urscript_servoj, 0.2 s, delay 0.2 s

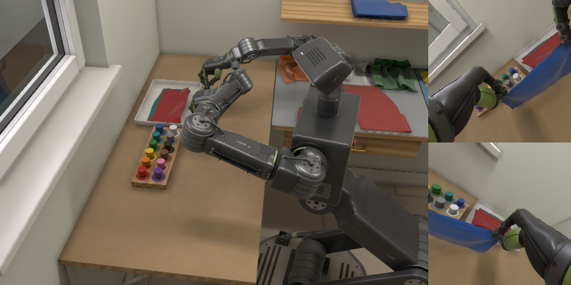R joints 99 71 -81 121 -116 67 -129, 502 -272 161, 24 5 -97, 97 8 24, 0, tips 13 46 121, 23 44 123, 5 57 124, -10 43 56, -22 42 51. L joints 106 6 -88 106 57 -100 101, 458 -75 160, 23 -1 -97, -97 -7 -22, 0, tips 13 -40 123, 25 -44 124, 6 -53 123, -11 -43 56, -22 -42 51. Torso joints 218. Base. Camera -57 1228 1141, 26 -74 -62, -94 -33 -1
servoj([1.7241, 1.2380, -1.4193, 2.1150, -2.0195, 1.1657, -2.2499]) # right
rq_move(255) # right
set_thumb([0.013, 0.046, 0.121]) # right
set_index([0.023, 0.044, 0.123]) # right
set_middle([0.005, 0.057, 0.124]) # right
set_ring([-0.010, 0.043, 0.056]) # right
set_little([-0.022, 0.042, 0.051]) # right
servoj([1.8550, 0.0985, -1.5286, 1.8564, 1.0004, -1.7376, 1.7679]) # left
rq_move(255) # left
set_thumb([0.013, -0.040, 0.123]) # left
set_index([0.025, -0.044, 0.124]) # left
set_middle([0.006, -0.053, 0.123]) # left
set_ring([-0.011, -0.043, 0.056]) # left
set_little([-0.022, -0.042, 0.051]) # left
set_torso([0.218])
set_base([0.000, 0.000, 0.0000])

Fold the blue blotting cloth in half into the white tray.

servoj([1.7301, 1.2335, -1.4167, 2.1254, -2.0229, 1.1782, -2.2401]) # right
set_thumb([0.018, 0.062, 0.113]) # right
set_index([0.019, 0.034, 0.118]) # right
set_middle([0.005, 0.048, 0.120]) # right
set_little([-0.021, 0.041, 0.052]) # right
servoj([1.8574, 0.1104, -1.5245, 1.8759, 1.0016, -1.7426, 1.7755]) # left
set_thumb([0.018, -0.063, 0.113]) # left
set_index([0.019, -0.035, 0.119]) # left
set_middle([0.005, -0.046, 0.119]) # left
set_ring([-0.011, -0.043, 0.055]) # left
set_little([-0.021, -0.041, 0.051]) # left
set_base([0.032, -0.038, -0.0587])
